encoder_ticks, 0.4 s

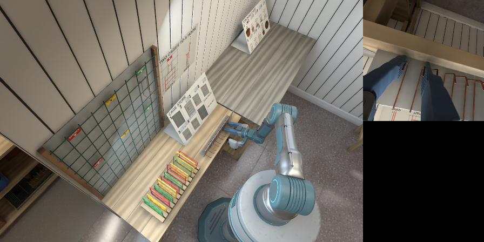R joints 68 96 79 -71 -56 6, 420 -441 22, 85 0 -53, 0 100 1, 38. Torso joints 419. Base. Camera 263 392 1467, 27 -42 -87, -82 -57 2
2821,3141,2942,1236,1406,2121,38,419,0,0,2048

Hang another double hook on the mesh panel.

2821,3116,2971,1239,1405,2116,28,419,0,0,2048
